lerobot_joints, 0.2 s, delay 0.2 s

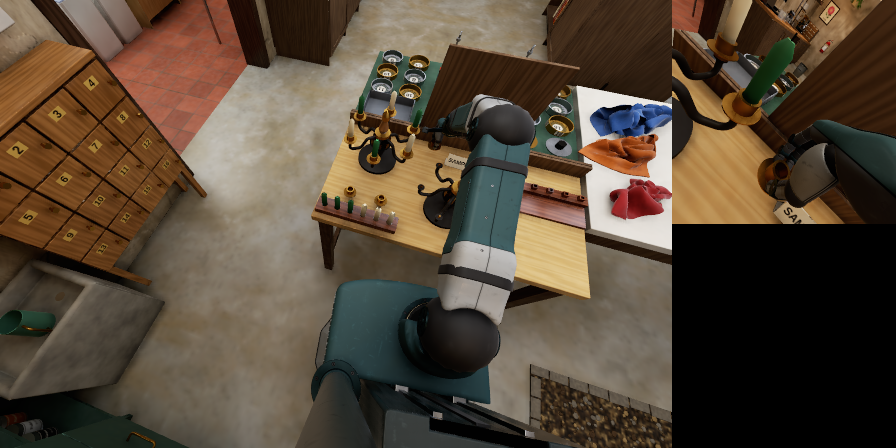R joints 7 66 68 9 -1, 775 -70 114, -1 -1 -100, 99 -10 0, 21, tips 15 28 124, 24 64 126, 6 64 125. Torso joints 736. Base. Camera 1 184 886, 43 8 -90, 17 -98 0
{"j1.pos": 6.8, "j2.pos": 65.9, "j3.pos": 68.2, "j4.pos": 9.1, "j5.pos": -1.1, "grip.pos": 22, "thumb_x.pos": 15.1, "thumb_y.pos": 28.4, "thumb_z.pos": 124.2, "index_x.pos": 24.5, "index_y.pos": 64.3, "index_z.pos": 125.7, "middle_x.pos": 5.8, "middle_y.pos": 63.8, "middle_z.pos": 124.6, "t1.pos": 735.5, "forward.pos": 0.0, "left.pos": 0.0, "turn_left.pos": 0.0}

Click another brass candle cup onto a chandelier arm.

{"j1.pos": 8.1, "j2.pos": 49.0, "j3.pos": 92.1, "j4.pos": 3.5, "j5.pos": -2.1, "grip.pos": 6, "thumb_x.pos": 17.0, "thumb_y.pos": 47.9, "thumb_z.pos": 118.2, "index_x.pos": 22.6, "index_y.pos": 53.9, "index_z.pos": 122.3, "middle_x.pos": 5.9, "middle_y.pos": 55.9, "middle_z.pos": 121.6, "t1.pos": 735.4, "forward.pos": 0.0, "left.pos": 0.0, "turn_left.pos": 0.0}
